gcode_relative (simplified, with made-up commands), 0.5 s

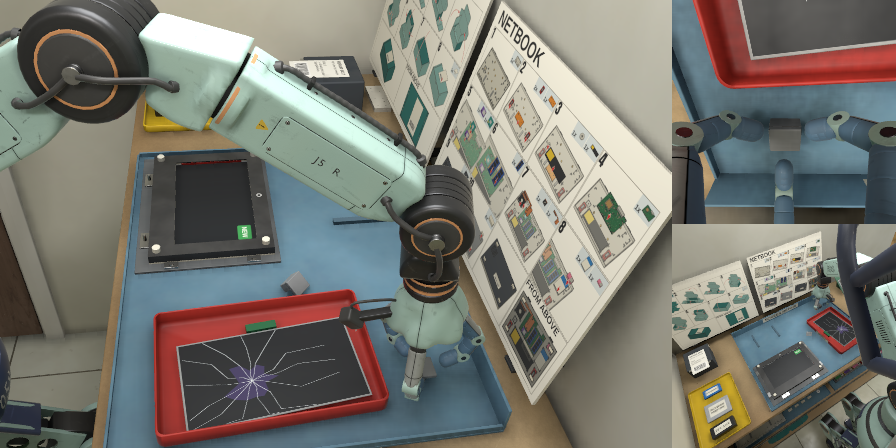R 573 -211 23, 9 -1 -100, 59 81 4, 42, tips 0 -29 133, 25 14 133, -25 14 133. Base. Camera 297 -645 662, 25 73 -64, 96 -28 6

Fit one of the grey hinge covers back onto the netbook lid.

G91 G1 X-0.2 Y0.0 Z-4.5 A0.0 B0.0 C-0.5 S30.9
M100 (thumb) 0.0 -2.9 0.0
M100 (index) 1.1 0.5 -0.9
M100 (middle) 5.5 -2.1 0.0
